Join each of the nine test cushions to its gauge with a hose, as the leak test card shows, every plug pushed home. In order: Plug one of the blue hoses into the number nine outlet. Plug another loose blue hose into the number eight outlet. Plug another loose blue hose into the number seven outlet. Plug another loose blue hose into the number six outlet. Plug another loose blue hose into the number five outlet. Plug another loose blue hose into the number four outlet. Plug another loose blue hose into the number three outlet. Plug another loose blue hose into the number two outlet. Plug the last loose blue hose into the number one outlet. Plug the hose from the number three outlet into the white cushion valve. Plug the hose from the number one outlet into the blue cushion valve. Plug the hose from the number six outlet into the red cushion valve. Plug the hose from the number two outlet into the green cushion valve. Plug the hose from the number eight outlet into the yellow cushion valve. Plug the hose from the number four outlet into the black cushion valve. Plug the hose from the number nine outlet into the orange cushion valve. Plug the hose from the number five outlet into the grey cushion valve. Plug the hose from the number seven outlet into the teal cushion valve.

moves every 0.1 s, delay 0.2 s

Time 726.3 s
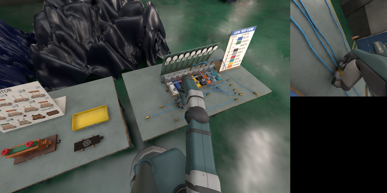C560 R569691340461592495530508405008t517530606i518562606m506543574e560611286 E570560

Rt501502500i500500501
Rt501509498i501495499m500500498
Rt502515494i502488495m500500497
Rt503519491i503484493m500500497
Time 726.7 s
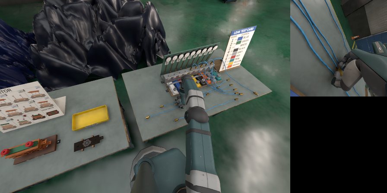C560 R569691340461592495531508405006t517531605i518561605m506543574e560612286 E570560

Rm500500497
Rt503518491i503485493m500500497
R502509499i503484493m500500497
R502506499m500500497
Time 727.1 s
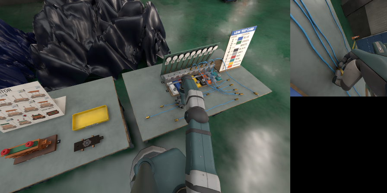C560 R569691340461592496531509405002t517535604i519560604m506543570e560612286 E570560

R502502499t503518490m500500497
R502498499
R502493499t503519489i503483491m500500497
R502481499t503518489i503483491
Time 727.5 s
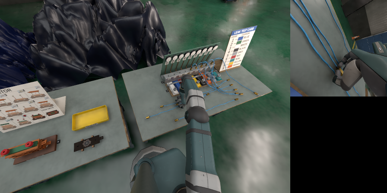C560 R569691339461592495531508405001t517535605i519560606m506544566e560610285 E570560

R501470500500500500500t502514492i502487493m500501497
R500464500t502510495i501490496
R500464500t502509496i501492497
R500463499m500501499
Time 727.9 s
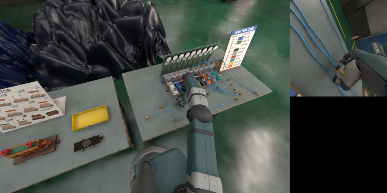C560 R569682339460592496531509405002t517535606i518559607m506544563e560601284 E570560

R500466499t501509495i501492495m500501500
R500478499
hold
hold
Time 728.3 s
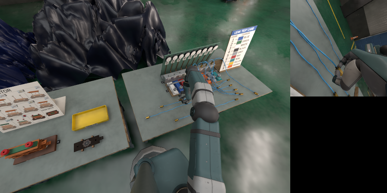C560 R569668339460592496531509405003t517535606i518559607m506545562e559593283 E570560

hold
R500500500
B504500500
B515500500
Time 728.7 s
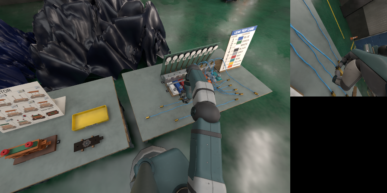C560 R569667339460592495531509405003t517535606i518559607m506545562e559593283 E570560

B529500500
B537500499
B533500498
B519500499
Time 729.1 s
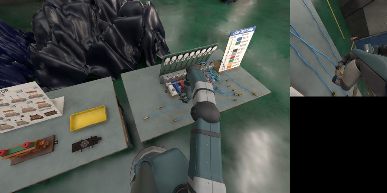C560 R569667339460592495531509405003t517535606i518559607m506545562e562593284 E570560

hold
hold
hold
hold
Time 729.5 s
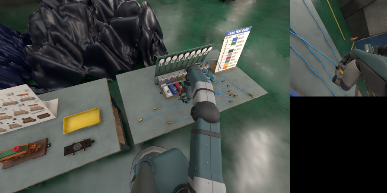C560 R569667339460592495531508405003t517535606i518559607m506545562e560593283 E570560

hold
hold
R501495504507497501500
R502490509514495501500
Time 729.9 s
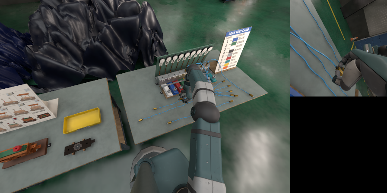C560 R569667339460592495531508405003t517535606i518559607m506545562e559593283 E570560

R502486511518493501500t501510495i502490496
R502488512518493500500t501512493i502489494
R502489513518493500500t502514492i503487493
R502489513518492499500t502516490i503485491
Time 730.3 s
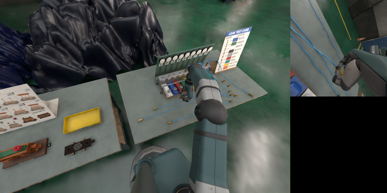C560 R570664343459591510538526411003t517535606i518559607m506545562e559579279 E570560

R502489513518492499500t503518489i502483489
R502491514517492498500t503519488i499482488
R503492515517492498500
R503492515517492497500
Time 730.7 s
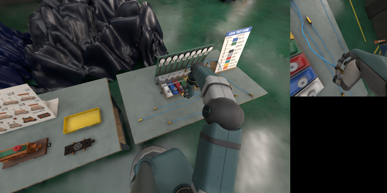C560 R571659350458586527547547425002t516536606i519559608m506545562e558568273 E570560

R503492515517492497500t504519488
R502493515517491496500
R503494517517491496500
R503495517517492495500
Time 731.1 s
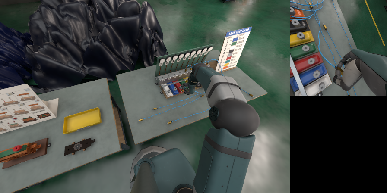C560 R572656357457580542557560445002t517536606i519559608m506545562e557561268 E570560

R503496517516492495500
R503496518516492494500
R504497519516492494500
R504498520517492493500
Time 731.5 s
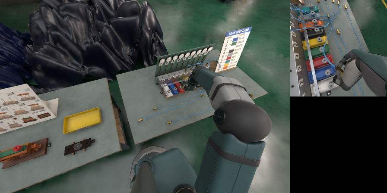C560 R573654365456571554568566468002t517536606i519559608m506545562e557558265 E570560

R504499520517493493500
R504499520516493492500
R504500521515493492500
R504500521516493491500
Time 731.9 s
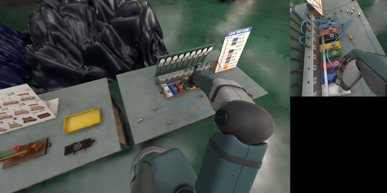C560 R574653373456562565576564491002t517536606i519559608m506545562e557558266 E570560

R504500521516493491500
R504499521516494491500
R504500522516494491500
R504500522516495490500
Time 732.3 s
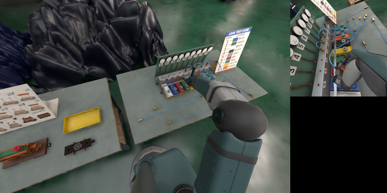C560 R576652383456552573584553513002t517536606i519559608m506545562e557562268 E570560

R504501521515495490500
R504500521515495489500
R504500521515495489500
R504500522516496489500
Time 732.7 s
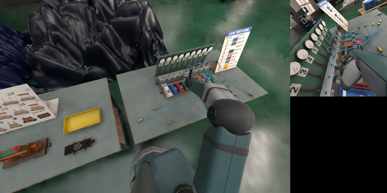C560 R577651392457542580589536529002t517536606i519559608m506545562e558569273 E570560

R504501523516497489500
R504504524515497489500
R505510528514498489500
R506516531513498490500
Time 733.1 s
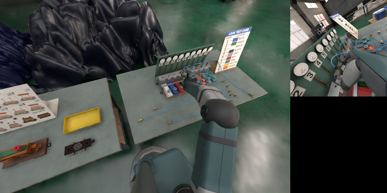C560 R579651402458531585591513540002t517536606i519559608m506545562e559580279 E570560

R506523530509499493500t504519489i504481487
R505526525505500497500
R504518514
hold
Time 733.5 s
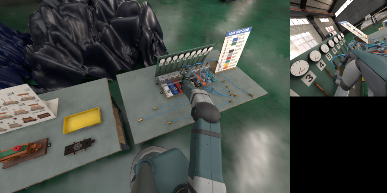C560 R580658414459524588590496543002t517535606i518559608m506545562e560603284 E570560

Rt503518489i504483488
Rt502514492i503487491m500500499
Rt501510495i502490494
Rt501508496i502492495
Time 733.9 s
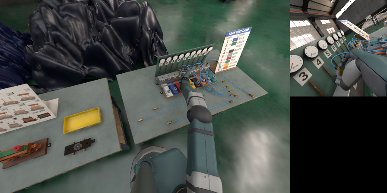C560 R581661417459523588590496543002t518535606i518559608m506545562e561607285 E570560

hold
R501500500m500500501
hold
hold
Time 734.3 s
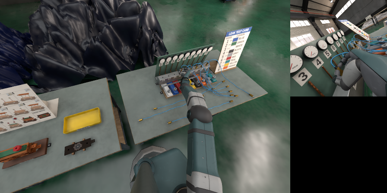C560 R581661417459523589590496543002t518535606i519559608m506545562e561607285 E570560

hold
R500501499
R500503499
R500503500
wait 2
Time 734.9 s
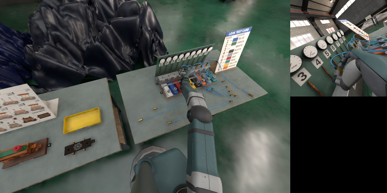C560 R582662417459523589590496543002t518535606i519559608m506545562e561607285 E570560

hold
R499503502504500501500
R498506504507500503500
R498508503t501509495i501490494
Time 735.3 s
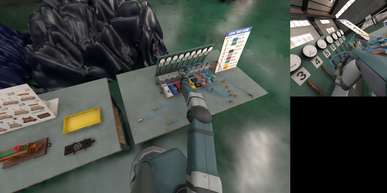C560 R582663417459521589590495542002t518535606i519559608m506545562e561609285 E570560

R500505501502500501500t501508496i501491494
R501504500
R501505500
R500505500t500510495
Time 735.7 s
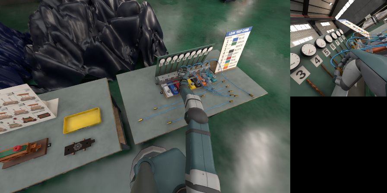C560 R581665418459516590591496542002t518535607i518558607m506545562e560615285 E570560

Rt500512494i502489493
R500503499t500514493i503487492
Rt500516491i503485490
Rt501518489i504483488
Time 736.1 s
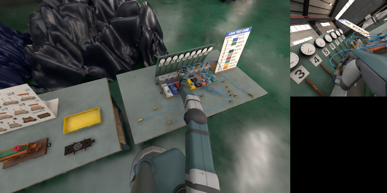C560 R581665418459516590591495542002t519535607i518559607m506545562e560616285 E570560

R501502497496500498500t501519488i504482487
R503501495491500496500
R504501493489500495500
R503501493489499495500
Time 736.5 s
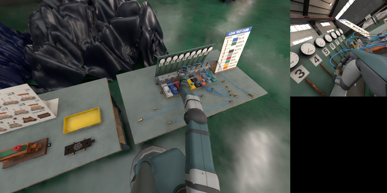C560 R581666418459519589590495542002t519535607i519559607m506545562e561613285 E570560

R502504495494499493500
R501507496500499492500
R501511497502499493500
R501513498501499495500
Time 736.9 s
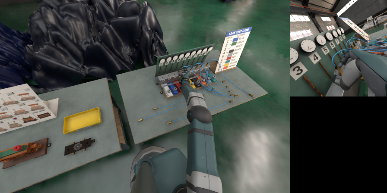C560 R582666416460531586589491544003t520535607i519559607m506545562e561609285 E570560

R501515498500500496500
R500515497500500497500
R500514497500500498500
R500513498
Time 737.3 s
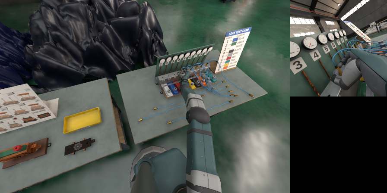C560 R582668417462531587588483545002t522535607i519559607m506545562e561612285 E570560

Rt497520486i503483489
hold
hold
hold
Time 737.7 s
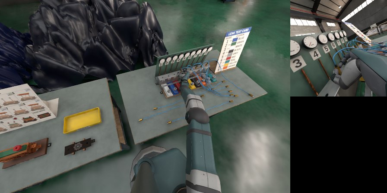C560 R582668417462531587588482545002t523535607i519559606m506545562e561613285 E570560

R499508499498500501500
R499506500
R499509500
R499512499
R499513499
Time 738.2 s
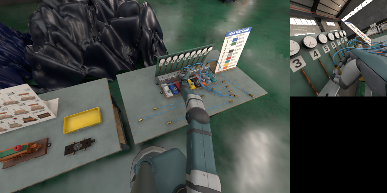C560 R582668417462531587588483545002t523535607i519559606m506545562e561613285 E570560

hold
hold
hold
R500504499
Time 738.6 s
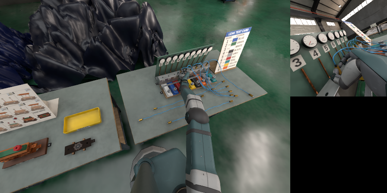C560 R582670417462531587588483545001t523536607i519559607m506545562e561614285 E570560

R500500499t498515491i502486493
Rt499505497i501495498
R500500499t500499500i500501500
Rt501497500i501503500
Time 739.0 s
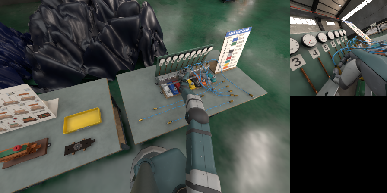C560 R582669416462532587588483545002t523535607i518559607m506545562e561613285 E570560

Rt500495500i500505500
Rt497492501i499506500m500499505
Rt495494501m500499506
Rt496498499m500500506
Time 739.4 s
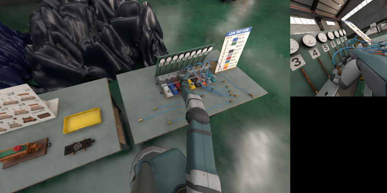C560 R582669416462532587588483545008t523531607i519563607m506545563e561613285 E570560

R501499498t497500499i499500501m500500506
R506495487500501500500m500499505
R511488473500502500500m500499504
R512476464499503502500m500500502
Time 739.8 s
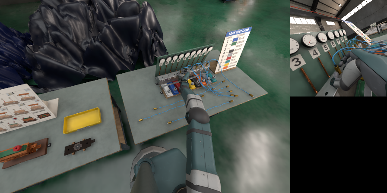C560 R582669415462532587588483545013t518528607i518566608m506544571e562609285 E570560

R509468462496503504500t499501500
R500471464491502508500t500503499i501497499
R492481465488502512500t500501500i500499500
R488489467486502513500t500503499i500497499
